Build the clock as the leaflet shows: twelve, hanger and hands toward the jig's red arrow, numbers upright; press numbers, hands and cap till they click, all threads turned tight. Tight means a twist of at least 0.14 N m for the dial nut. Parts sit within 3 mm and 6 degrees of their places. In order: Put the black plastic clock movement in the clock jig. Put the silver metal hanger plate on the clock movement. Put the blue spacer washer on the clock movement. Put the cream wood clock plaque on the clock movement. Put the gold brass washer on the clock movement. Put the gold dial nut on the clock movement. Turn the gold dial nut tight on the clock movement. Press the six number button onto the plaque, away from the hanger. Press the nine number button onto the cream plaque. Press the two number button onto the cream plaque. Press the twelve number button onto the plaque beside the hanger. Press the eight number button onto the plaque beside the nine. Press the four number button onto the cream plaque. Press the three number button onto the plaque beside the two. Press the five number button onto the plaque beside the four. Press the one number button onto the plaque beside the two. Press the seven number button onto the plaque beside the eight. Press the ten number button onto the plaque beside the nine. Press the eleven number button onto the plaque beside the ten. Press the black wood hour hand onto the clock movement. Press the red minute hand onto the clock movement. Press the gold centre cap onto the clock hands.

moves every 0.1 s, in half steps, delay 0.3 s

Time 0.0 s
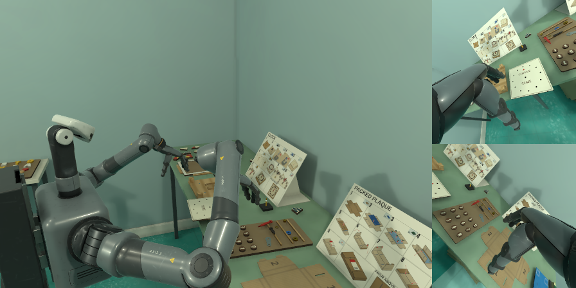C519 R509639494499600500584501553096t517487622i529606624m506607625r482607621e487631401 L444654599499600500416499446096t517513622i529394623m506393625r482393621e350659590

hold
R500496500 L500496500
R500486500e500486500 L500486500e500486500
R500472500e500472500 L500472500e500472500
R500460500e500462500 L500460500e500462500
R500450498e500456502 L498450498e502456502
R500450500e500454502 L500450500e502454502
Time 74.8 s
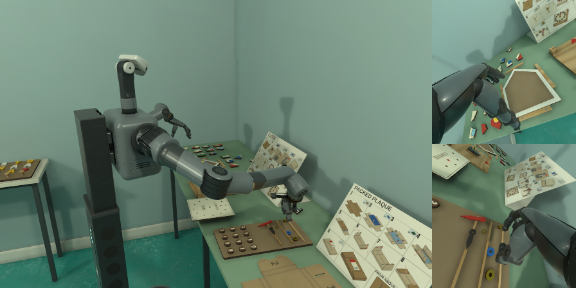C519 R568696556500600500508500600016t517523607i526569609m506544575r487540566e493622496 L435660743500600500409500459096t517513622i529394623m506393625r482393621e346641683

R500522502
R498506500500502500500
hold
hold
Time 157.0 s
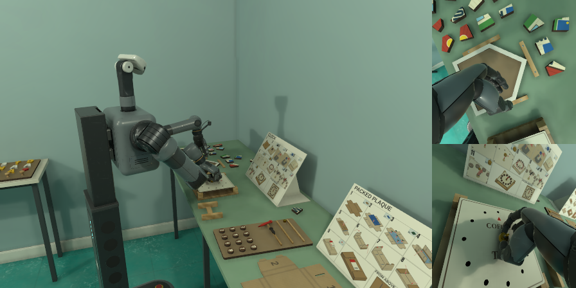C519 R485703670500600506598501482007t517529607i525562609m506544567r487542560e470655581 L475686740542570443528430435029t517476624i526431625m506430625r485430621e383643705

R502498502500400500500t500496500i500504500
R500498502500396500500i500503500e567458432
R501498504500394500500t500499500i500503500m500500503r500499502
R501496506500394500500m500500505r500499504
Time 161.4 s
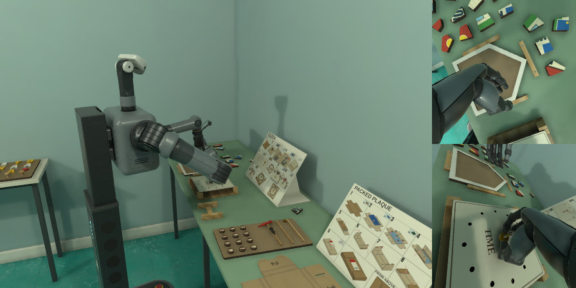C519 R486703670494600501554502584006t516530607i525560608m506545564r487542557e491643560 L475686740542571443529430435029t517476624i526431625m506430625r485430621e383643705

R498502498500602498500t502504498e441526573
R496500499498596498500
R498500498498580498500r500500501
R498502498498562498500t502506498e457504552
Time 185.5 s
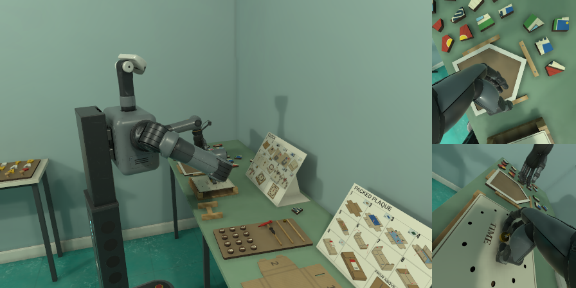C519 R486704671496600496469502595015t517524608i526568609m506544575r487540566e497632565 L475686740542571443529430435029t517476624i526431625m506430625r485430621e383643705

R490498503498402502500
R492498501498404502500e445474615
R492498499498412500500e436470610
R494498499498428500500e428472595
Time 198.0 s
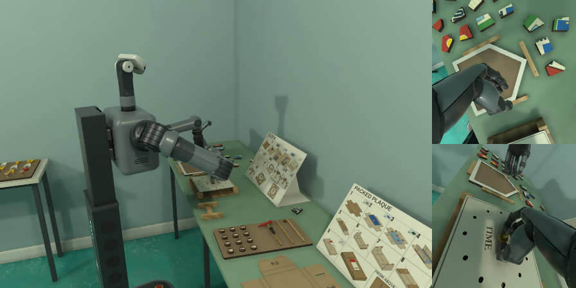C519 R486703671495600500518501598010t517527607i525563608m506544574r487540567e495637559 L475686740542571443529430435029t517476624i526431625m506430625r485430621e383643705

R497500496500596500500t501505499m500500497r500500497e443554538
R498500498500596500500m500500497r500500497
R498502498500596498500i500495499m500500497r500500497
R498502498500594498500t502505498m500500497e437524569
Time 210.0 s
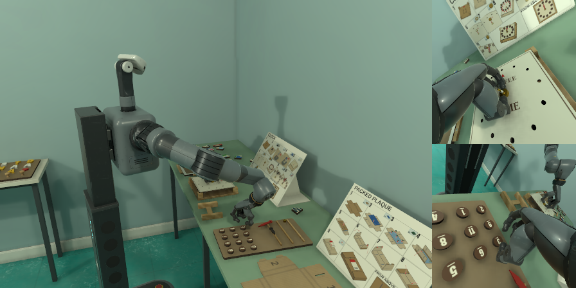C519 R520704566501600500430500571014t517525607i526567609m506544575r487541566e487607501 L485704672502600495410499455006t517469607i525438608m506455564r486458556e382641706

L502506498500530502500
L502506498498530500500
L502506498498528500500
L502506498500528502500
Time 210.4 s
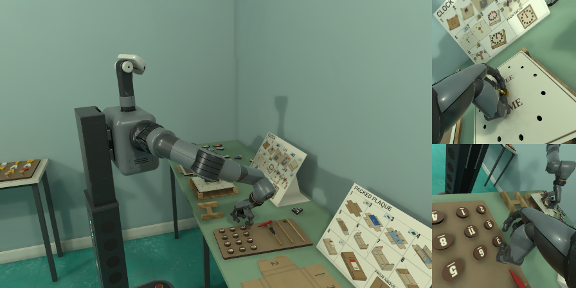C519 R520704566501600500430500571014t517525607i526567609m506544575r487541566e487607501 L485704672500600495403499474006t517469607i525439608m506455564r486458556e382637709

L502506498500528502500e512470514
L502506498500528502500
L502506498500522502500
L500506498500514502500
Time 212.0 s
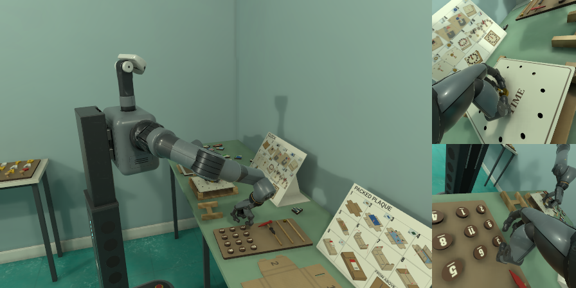C519 R520704566501600500430500571014t517525607i526567609m506544575r487541566e487607501 L486704672498600495404499528006t518469606i525439607m506455564r486458556e388622715

L502506498502512500500
L505504503502510500500
L505504503500508502500
L505504505500510502500
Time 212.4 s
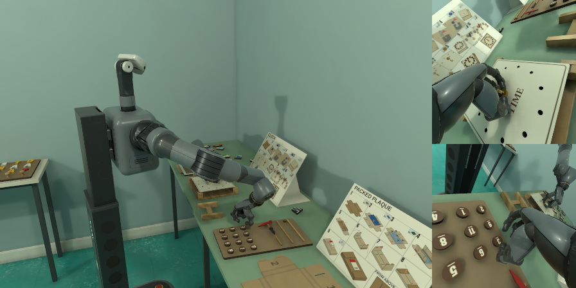C519 R520704566501600500430500571014t517525607i526567609m506544575r487541566e487607501 L485704671497600495406499535005t517469606i525440607m506455564r486458556e389620716

L505504503500510500500
L505504503500510500500
L505504503500516500500
L505504503500524502500
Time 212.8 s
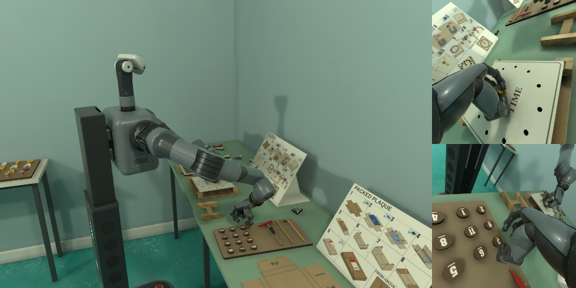C519 R520704566501600500430500571014t517525607i526567609m506544575r487541566e487607501 L485704671497600495409499541005t518469606i525440607m506455564r486458556e391618716

L504504501500528502500
L504504501500528502500
L504504501500528500500t499484493i499513494e532474498
L504504501502528500500
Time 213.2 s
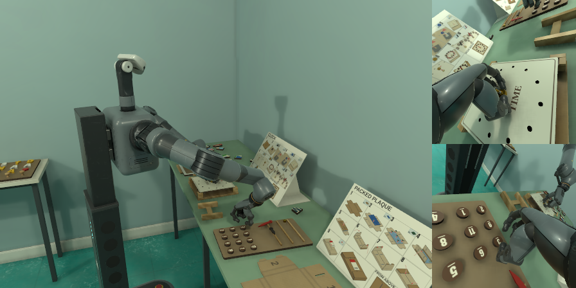C519 R520704566501600500430500571014t517525607i526567609m506544575r487541566e487607501 L485704671496600496415499553005t519469606i525440607m506455564r486458556e396613717

L506504503502522500500
L505502503498492500500
hold
hold
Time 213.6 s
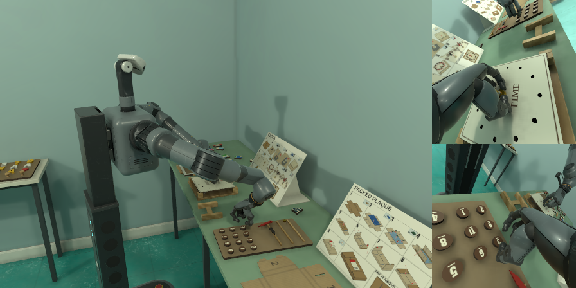C519 R520704566501600500430500571014t517525607i526567609m506544575r487541566e487607501 L485704671496600497427499568003t519468605i525442607m506455563r486458556e400610716

hold
L506502503
hold
L502502500500500500500
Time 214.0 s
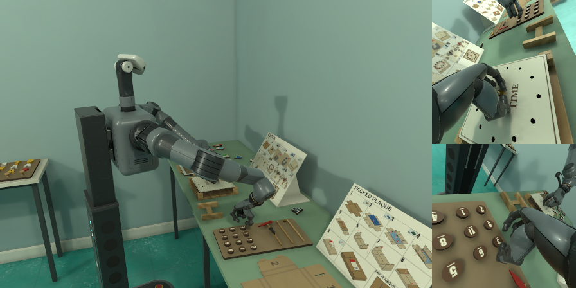C519 R520704566501600500430500571014t517525607i526567609m506544575r487541566e487607501 L484704670495600495423500564003t518467606i525443607m506454564r486458556e399609717

hold
hold
hold
L500500500500500500500
hold
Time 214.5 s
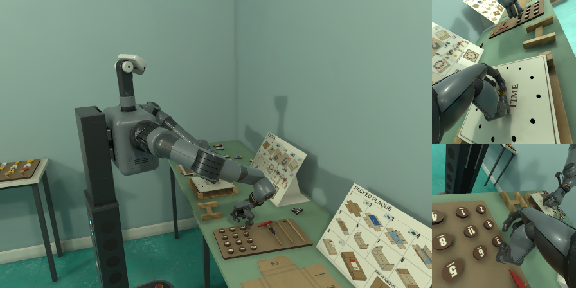C519 R520704566501600500430500571014t517525607i526567609m506544575r487541566e487607501 L484704670495600495423500564002t518467606i525443607m506454563r486458556e399609717

Lt502482493i499514492
hold
L500500500500500500500
hold
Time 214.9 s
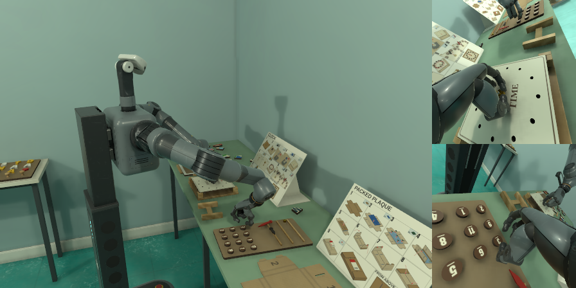C519 R520704566501600500430500571014t517525607i526567609m506544575r487541566e487607501 L484704670494600494423499564001t518466606i525444607m506454563r486458556e399609717

hold
hold
L504502501505500495500
L508502503507500493500t501487494i499510494m500501501r500500502
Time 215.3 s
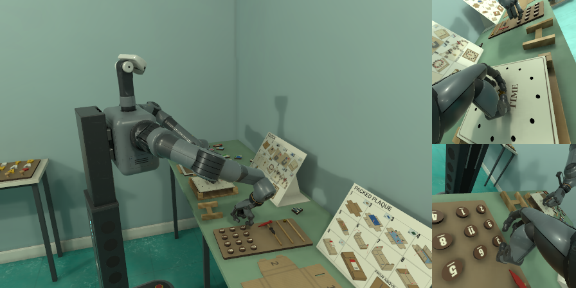C519 R520704566501600500430500571014t517525607i526567609m506544575r487541566e487607501 L484704670493600493423499564000t518466606i525444607m506454564r486458556e399609717

L509502505t499497499i500500498m500501504r500501505
L509502505503498495500t498507502i501490501m500502506r500502508
Lt498509502i501488501m500502510r500500507
L507502505502496498500t498510502i501489501m500501510r500501505
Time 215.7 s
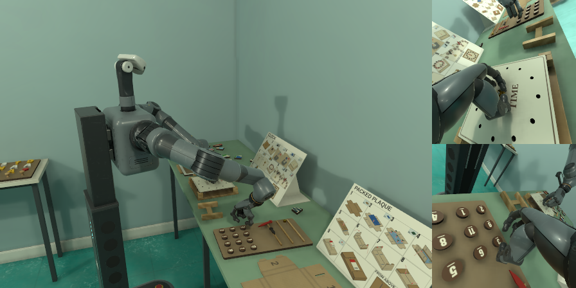C519 R520704566501600500430500571014t517525607i526567609m506544575r487541566e487607501 L484704670495600495423499564001t519466607i525444608m506454564r487458558e399609716

L505498507502492500500t498508502m500500508r500501503
L503496510502484500500t498506500i500499500m500500502r500501502
L501496506502478500500i500501500
L498498502504476499500t500499499
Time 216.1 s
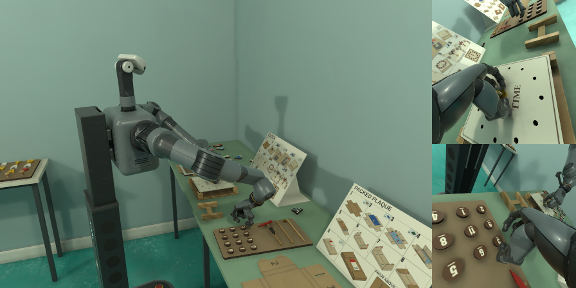C519 R520705566500600500430500571014t517525607i526567609m506544575r487541566e486607501 L486703671496600496421499561016t518476608i526431609m506457575r487460566e399609717

L498500500502484500500t501497500
hold
hold
L502502500500500498500t500498500i500503500
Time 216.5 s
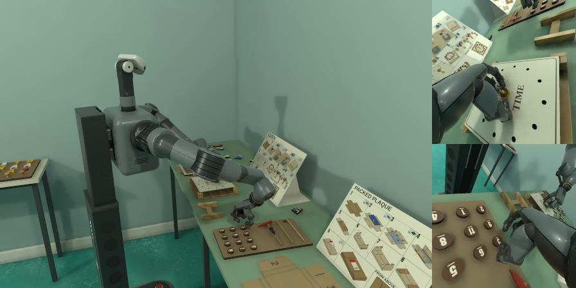C519 R520704566501600500430500571014t517525607i526567609m506544575r487541566e487607501 L486703672496600497413498549017t517478608i526432609m506457575r487460567e395612717

L502502500t500493499i499508500
L502502500t500491500
Lt501496498i500504498m500500499r500500499
Lt501491496i499507495m500500497r500500497
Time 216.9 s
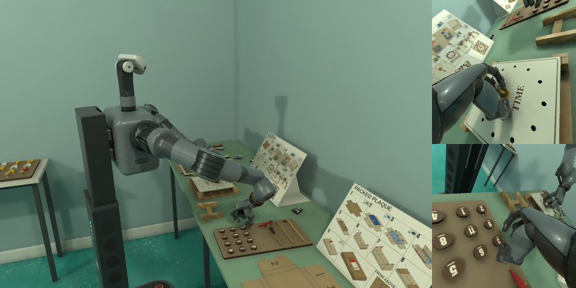C519 R520704566500600500430500571014t517525607i526567609m506544575r487541566e487607501 L486703672497600497412499548012t517474608i526435609m506457575r487460567e395613717

Lt502485492i499513491
Lt502484493i499514492m500500497r500500497
L500500498t503483493i499516492m500500497r500500497
Lm500500497r500500497
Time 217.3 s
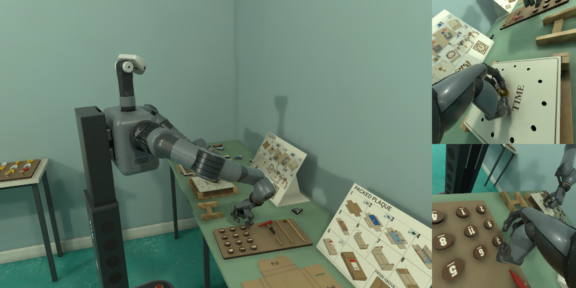C519 R520704566501600500430500571014t517525607i526567609m506544575r487541566e487607501 L486704672497600497413499548006t517470607i525438607m506457573r487460564e395613717

L500502500m500500497r500500497
L500504500t505483492i499516491m500500497r500500497
L500506500
Lm500500497r500499498
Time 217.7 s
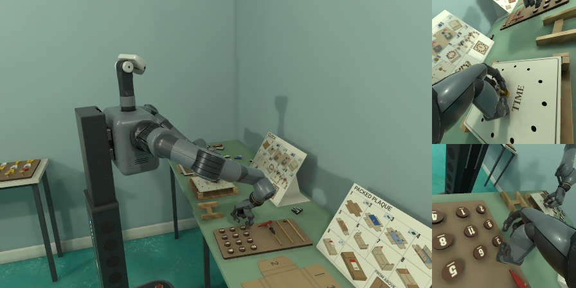C519 R520704566501600500430500571014t517525607i526567609m506544575r487541566e487607501 L486704672498600496413500548005t515469607i525439608m506456569r487460561e395613717

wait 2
L500506500500502502500m500499498r500499499
L500506500500506502500
L500506498502514502500
L500506498502522502500
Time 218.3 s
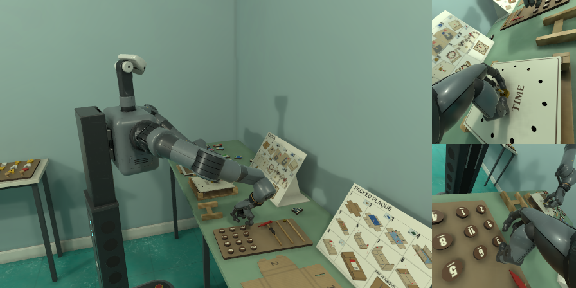C519 R520704566501600500430500571014t517525607i526567609m506544575r487541566e487607501 L486704672498600496413500549005t515469607i525439608m506456565r487458558e395613717

L498506498500526502500
L500506498500526502500
L500506498502528502500e527488494
L499506496502528502500
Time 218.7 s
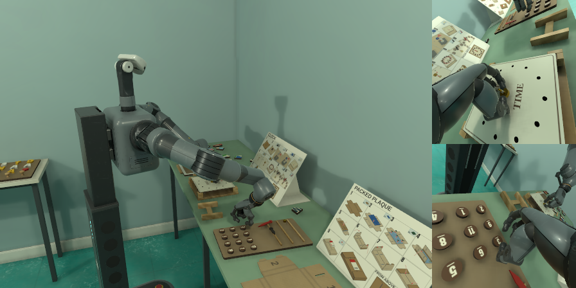C519 R520704566501600500430500571014t517525607i526567609m506544575r487541566e487607501 L486704672497600497420500561005t516468606i525440608m506455564r487458557e399609717

L499506496500528502500
L499506496500528502500
L499506496500530500500
L499504494500530500500
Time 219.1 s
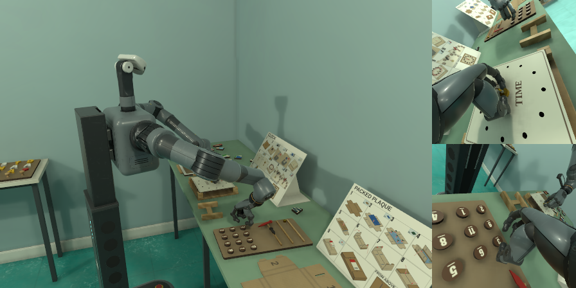C519 R520704566501600500430500571014t517525607i526567609m506544575r487541566e487607501 L486704672496600498434499575005t517469606i525440607m506455564r487458557e403608716

L497506494500524502500
L499506496500518502500
L497506496500512500500
L497506496500510500500
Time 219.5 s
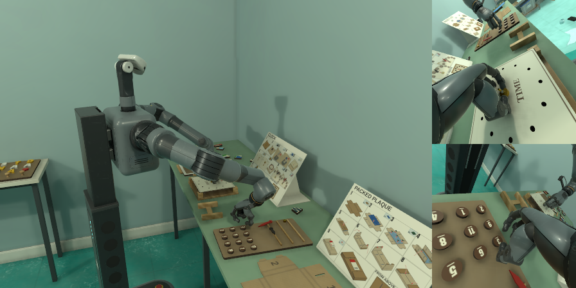C519 R520704566501600500430500571014t517525607i526567609m506544575r487541566e487607501 L487704672496600499449499586006t518469606i525440607m506455564r487458557e405611714

L497506496500512502500
L497506496500512502500
L497506496500510500500
L500500500500498500500
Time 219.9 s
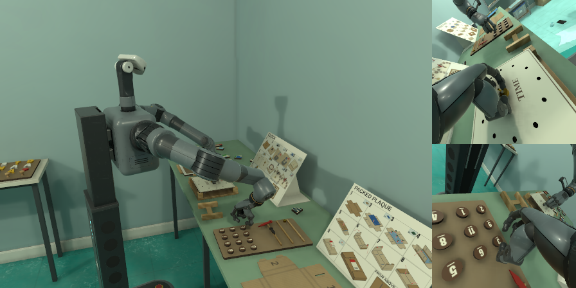C519 R520704566501600500430500571014t517525607i526567609m506544575r487541566e487607501 L487704672496600499456499590006t519469606i525440607m506455564r487458557e407612714

hold
hold
hold
hold
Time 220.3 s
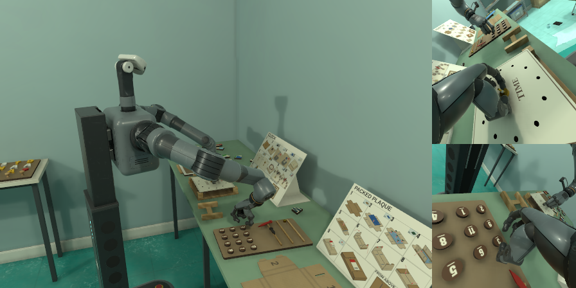C519 R520704566501600500430500571014t517525607i526567609m506544575r487541566e487607501 L487704672495600499456499590006t519469607i525440608m506455564r487458557e407612714

Lt500488495i499510495
L500498498t500497499i500503499
L500496498t500501500i500499500
L502496500t500501500i500499500
L502496500t500502500i500499499
Lt500503500i500498499
Lt500503500i500497500
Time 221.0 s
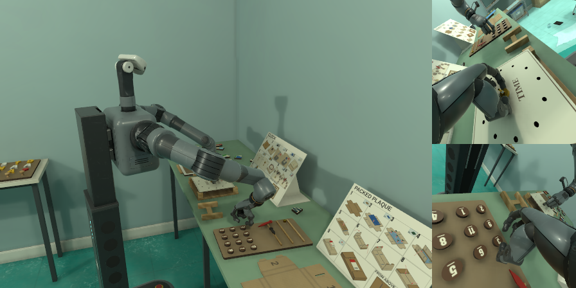C519 R520704566500600500430500571014t517525607i526567609m506544575r487541566e487607501 L487704672495600499457499590009t519471607i525438608m506455564r487458557e407612714

L500496500t500503499
L498486500t499501500i500497501m500501503r500501503
L498474500m500500506r500501505
L498466500m500500506r500501505
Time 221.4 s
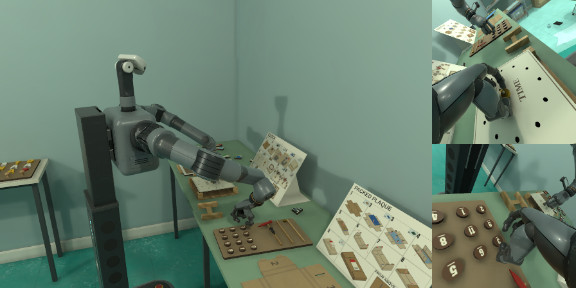C519 R520704566501600500430500571014t517525607i526567609m506544575r487541566e486607501 L487703671495600499457499590013t519475607i526435608m506455564r487458557e407612714

L498460502m500500506r500501506
L499456510500496502500m500500505
L499454518501488504500t499500500i500499500m500500504r500500503e487468508
L496468527501468508500r500500502e483466508
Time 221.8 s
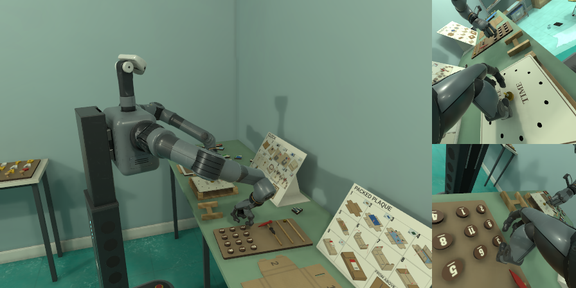C519 R520704566500600500430500571014t517525607i526567609m506544575r487541566e487607501 L487696672496600499457499590014t518475607i526433608m506456570r487459563e405608715

L496488531502448514500e479466509
L495498539502440518500
L496496545504438518500
L495498549504438516500
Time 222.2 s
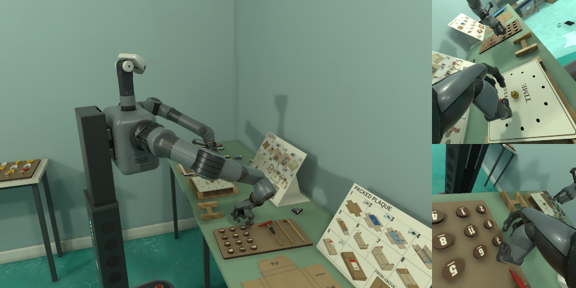C519 R520705566500600500430500571014t517525607i526567609m506544575r487541566e487607501 L486689677490599499438494578015t517475607i526432609m506456574r487460567e401601717

L493500549504436516500
L493498549504438516500
L494498547502438516500
L495498549502436518500e492488501
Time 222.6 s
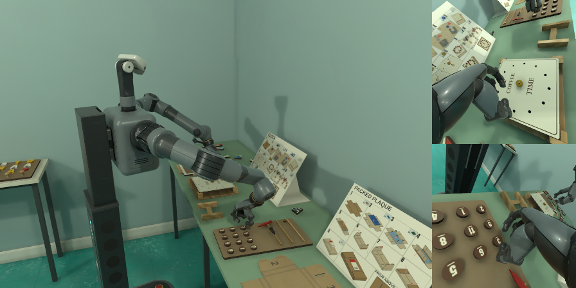C519 R520704566500600500430500571014t517525607i526567609m506544575r487541566e487607501 L484689687478597494410483541015t517475607i526432609m506456574r487460567e397596718

L495498549504438518500e496488501
L493498549504438516500e496490501
L493498549504436516500
L493498551498438514500
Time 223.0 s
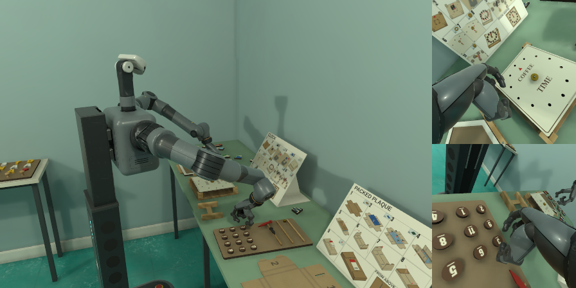C519 R520704566501600500430500571014t517525607i526567609m506544575r487541566e487607501 L483688697471594484405470496015t517475607i526432609m506456574r487460567e395594718

L493498549493438511500
L489500552489438508500
L489500550485438506500
L489498552482438504500e490498501
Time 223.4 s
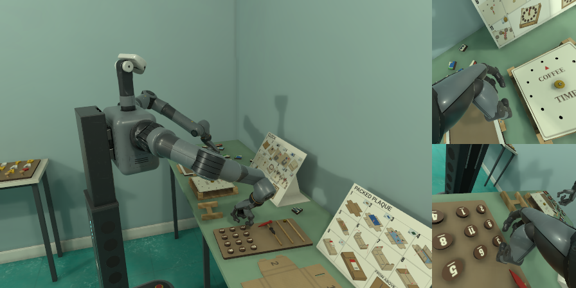C519 R520704566501600500430500571014t517525607i526567609m506544575r487541566e487607501 L481688708472591469421460454015t517475607i526432609m506456574r487460567e394593719

L489498552482438502500e490496501
L489498550484438504500e490498501
L487498548484438504500e490498501
L487498550484438504500
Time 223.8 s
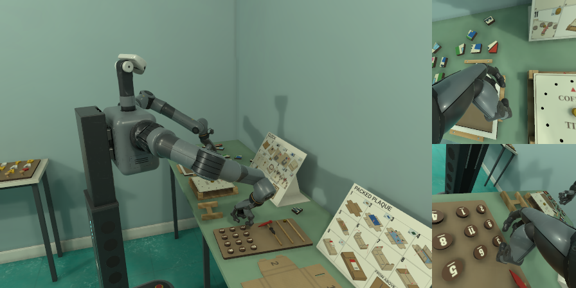C519 R520705566501600500430500571014t517525607i526567609m506544575r487541566e487607501 L479687719489585448451450429015t517475607i526432609m506456574r487460567e391593719

L487500548482438504500
L488500546482440504500
L488498546484442504500
L489498540486448504500
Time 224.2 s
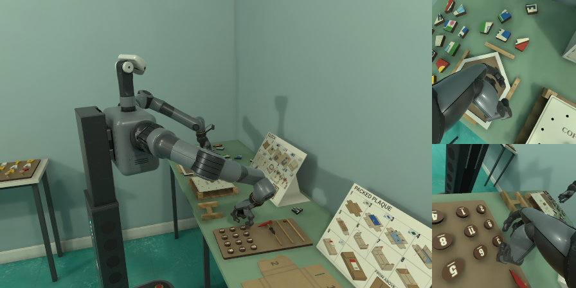C519 R520704566501600500430500571014t517525607i526567609m506544575r487541566e487607501 L477687729514578438489439421015t517475607i526432609m506456574r487460567e388593719

L490500532488456502500
L493500523492468501500
L496498517496480503500
L499500508498490502500
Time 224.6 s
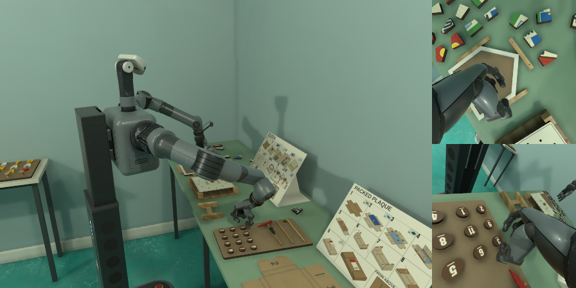C519 R520704566501600500430500571014t517525607i526567609m506544575r487541566e487607501 L476687738536571440521431430015t517475607i526432609m506456574r487460567e387594719

L500500502
hold
hold
R500482500
